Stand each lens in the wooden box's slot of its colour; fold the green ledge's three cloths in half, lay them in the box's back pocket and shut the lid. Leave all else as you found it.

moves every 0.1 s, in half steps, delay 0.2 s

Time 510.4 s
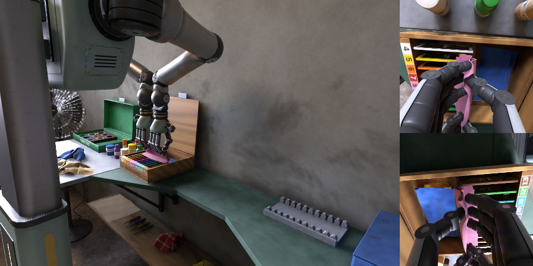C514 R464589521501600501429502429000t500492642i523507645m500508646r477505645e510482476 L443588542501600502570498571000t500507644i523499645m500490648r477499645e385475562

R517516513503500497500 L515516513502500498500
R517516513 L515516513503500497500
R515516513 L517516513503500497500
R515516513503500497500 L517516513
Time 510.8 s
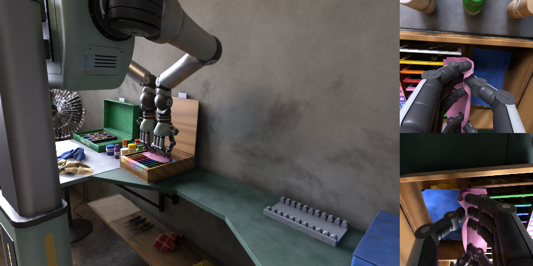C514 R468593524503600503429504429000t500492642i523507645m500508646r477505645e509483476 L447592545503600503570496571000t500507644i523499645m500490648r477499645e388477561

R515516513 L515514515503500497500
R517516513503500497500 L517514515505500495500
R517514513505500495500i500499500 L517514513505500495500e514506497
R517514515507500494500 L515514513505500495500
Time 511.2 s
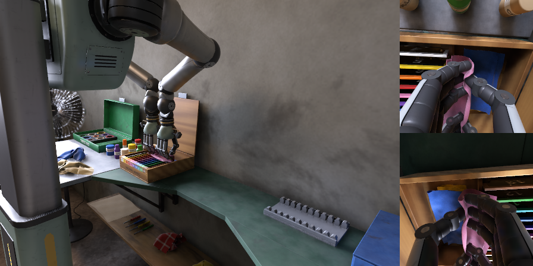C514 R471597528504600504430506429000t500492642i523507645m500508646r477505645e508486476 L451596549504600505570493571000t500507644i523499645m500490648r477499645e390480561

R517512515507500494500 L517512515507500494500
R517512513509500492500 L517512515509500492500
R517510513510500490500 L517510515510500490500
R515506513510502492500t500504499 L515506513510500490500
